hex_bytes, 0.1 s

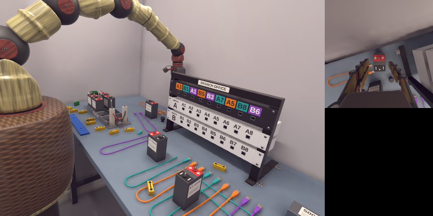R 121 296 1126, 10 99 6, 42 1 -91, 64. Base. Camera 440, 3 33 94, 100 -9 0

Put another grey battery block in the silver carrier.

7EE80885C800800800830800800800
